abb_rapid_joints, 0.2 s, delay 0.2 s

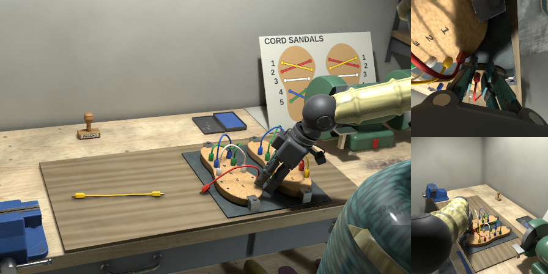R joints 135 68 35 126 -94 -47 22, 648 -318 905, 36 23 -90, -55 83 0, 19. Torso joints 588. Camera -191 627 1652, 67 -58 -46, -62 -78 8
MoveAbsJ [135.0,67.8,34.8,126.4,-94.3,-47.0,21.6], vmax, fine, tool0;
g_MoveTo 19.1;
Set_torso [588.4];

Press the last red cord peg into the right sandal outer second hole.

MoveAbsJ [138.1,68.7,35.3,126.4,-89.8,-49.6,16.8], vmax, fine, tool0;
